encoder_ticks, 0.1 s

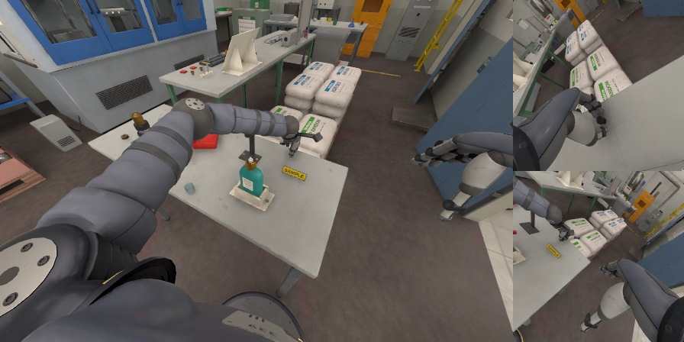R joints 86 56 -47 134 -99 100 -117, 415 -176 1156, 3 9 -100, 98 17 5, 96, tips 15 -12 123, 21 106 124, 4 106 125, -13 107 122, -28 104 102. L joints 90 18 -114 63 67 -45 62, 721 116 875, 0 0 -100, -100 0 0, 20, tips 15 -31 123, 23 -67 125, 6 -65 125, -10 -40 66, -22 -39 59. Torso joints 685. Camera 122 32 1395, 61 27 -74, 40 -92 0
3023,2682,1519,3575,919,3188,722,96,15,-12,123,21,106,124,4,106,125,-13,107,122,-28,104,102,3075,2258,747,2764,2814,1536,2750,20,15,-31,123,23,-67,125,6,-65,125,-10,-40,66,-22,-39,59,685

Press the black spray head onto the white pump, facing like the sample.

3023,2682,1519,3575,919,3188,722,96,15,-12,123,21,106,124,4,106,125,-13,107,122,-28,104,102,3075,2258,747,2764,2814,1536,2750,15,15,-31,125,24,-64,125,6,-60,125,-10,-40,66,-22,-39,60,685
